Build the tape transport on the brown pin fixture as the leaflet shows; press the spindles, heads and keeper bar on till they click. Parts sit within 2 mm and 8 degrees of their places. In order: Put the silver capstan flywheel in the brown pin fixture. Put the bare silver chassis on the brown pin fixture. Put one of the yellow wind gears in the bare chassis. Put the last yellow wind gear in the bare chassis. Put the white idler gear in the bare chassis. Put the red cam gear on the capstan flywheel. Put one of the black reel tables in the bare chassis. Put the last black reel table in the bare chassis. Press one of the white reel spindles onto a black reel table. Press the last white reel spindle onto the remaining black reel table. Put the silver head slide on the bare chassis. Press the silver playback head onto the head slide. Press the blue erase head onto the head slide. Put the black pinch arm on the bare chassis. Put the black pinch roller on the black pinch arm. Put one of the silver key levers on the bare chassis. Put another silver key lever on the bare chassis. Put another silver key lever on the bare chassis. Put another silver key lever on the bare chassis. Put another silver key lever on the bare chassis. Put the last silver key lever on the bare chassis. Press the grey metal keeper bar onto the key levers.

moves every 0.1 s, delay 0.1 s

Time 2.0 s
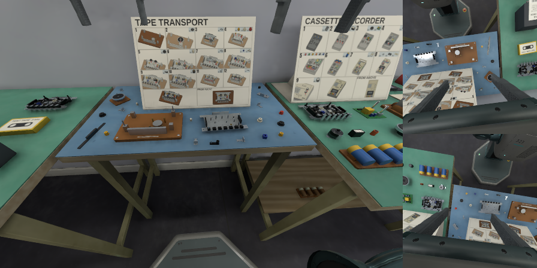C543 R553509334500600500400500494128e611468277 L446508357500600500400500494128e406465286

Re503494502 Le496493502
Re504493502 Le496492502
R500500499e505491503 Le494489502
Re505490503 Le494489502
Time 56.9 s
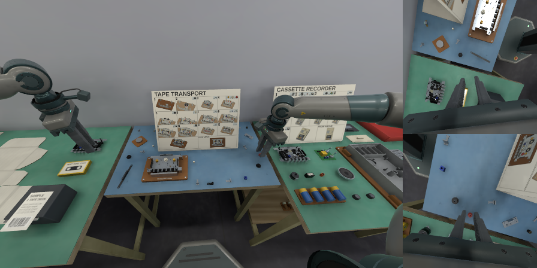C543 R572632351500600500480500598024e639541304 L393598334500600500545500411029e341524267

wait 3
R500503500
R499506501500500500495
R499509501
R500508500
R501506499
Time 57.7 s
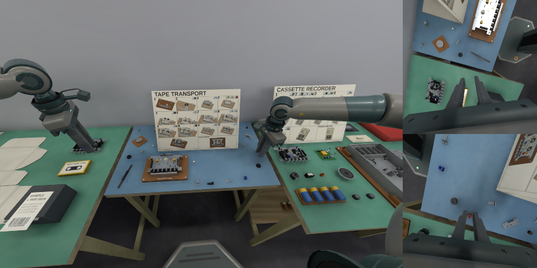C543 R572635352500600500480500598019e639542305 L393598334500600500545500411029e341524267

hold
hold
R500499499
R500499499500500500481
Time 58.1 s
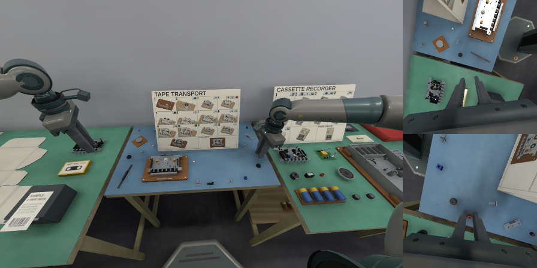C543 R572636351500600500480500598019e639543305 L393598334500600500545500411029e341524267

hold
hold
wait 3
R500488499e499492500
R499476499e499486499
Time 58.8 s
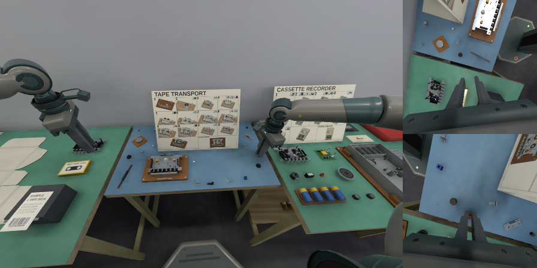C543 R572636351500600500480500598010e639542305 L393598334500600500545500411029e341524267

R496464499
R490460497500499500500
R471466494500496500500
R452477491500493500500
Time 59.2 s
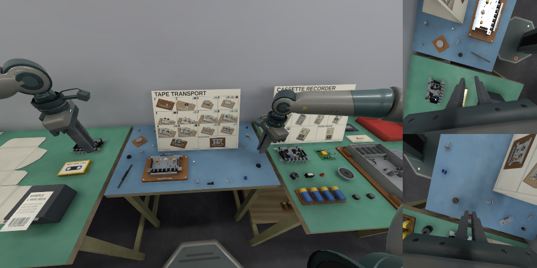C543 R570624351500600500479500598010e638536305 L393598334500600500545500411029e341524267

R437488489500491499500e458486539
R430495487500490500500e451489542
R427498486500490500500e447491542
R428498486500490501500e442495540
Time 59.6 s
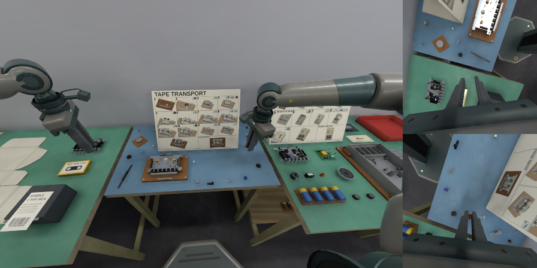C543 R552620348501600500470500595010e627533315 L393598334500600500545500411029e341524267

R428498486500490501500e440494537
R428498486500490501500e437495534
R428499486500490501500e434497531
R428498486500489501500e433498527
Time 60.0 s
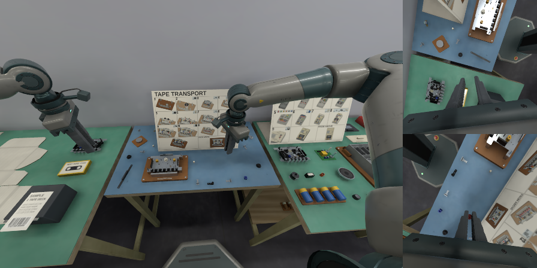C543 R526619344501600500459500591010e606530329 L393598334500600500545500411029e341524267

R428498486500489501500
R428498487500490501500
R428498487500490501500
R429498487500490501500
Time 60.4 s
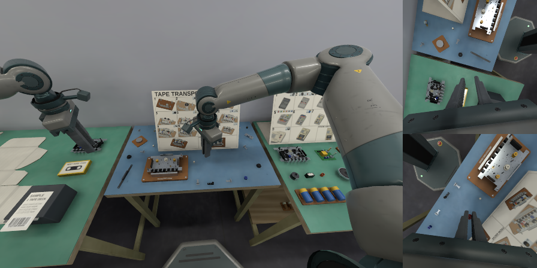C543 R498619340501600500446501584010e576530339 L393598333500600500545500411029e341524267

R431498486500490501500e430502506
R436499487500491501500
R447500489501492501500
R462503492501494501500
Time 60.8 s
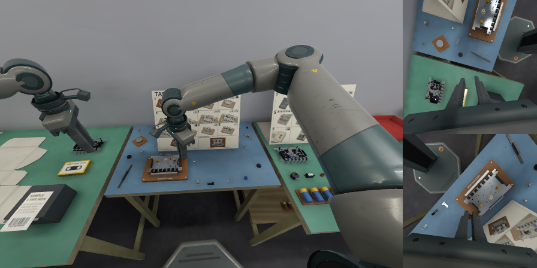C543 R474619336501600499437501578010e553530341 L394598333500600500545500411029e341524267

R479509495
R491513498
R499511499
hold
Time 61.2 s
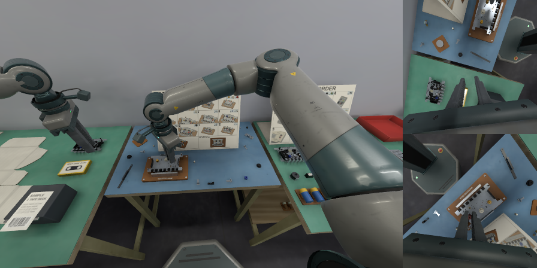C543 R466622334500600500434500575010e548533341 L394598334500600500545500411029e341524267

hold
hold
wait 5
R501500499
R502501498
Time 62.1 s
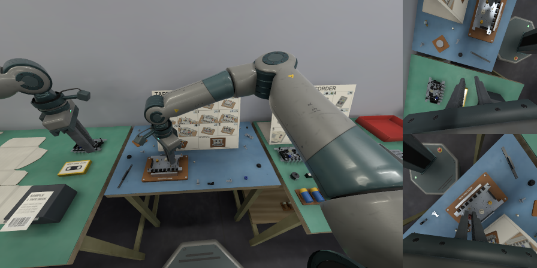C543 R466623335500600500434500575010e548533341 L394598333500600500545500411029e341524267

R502503498
R502504498
R501505499
R501506499
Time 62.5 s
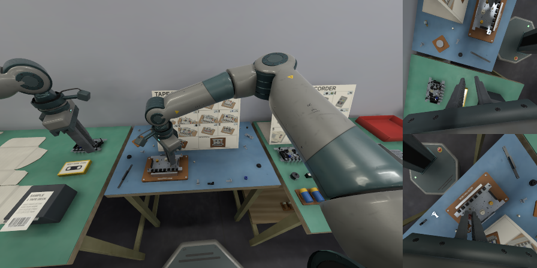C543 R466625334500600500434500575010e548534342 L394598333500600500545500411029e341524267

R501506499
R501505499
R501503499
hold
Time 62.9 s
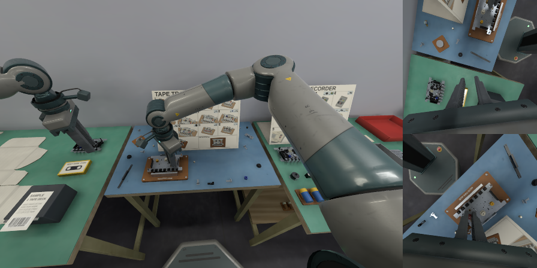C543 R466627334500600500434500575010e548535342 L394598333500600500545500411029e341524267

hold
hold
R501499499500500500510
R501499499500500500504
hold
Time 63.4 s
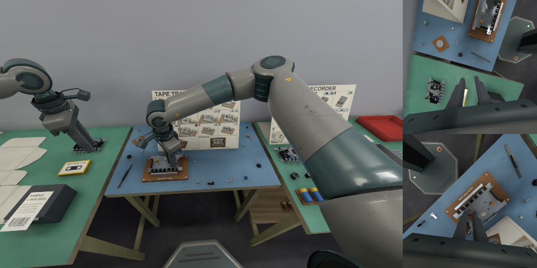C543 R466627334500600500434500575020e548536342 L394598333500600500545500411029e341524267

hold
hold
hold
R502487499 L506506505
R506476500500501500500 L512514512
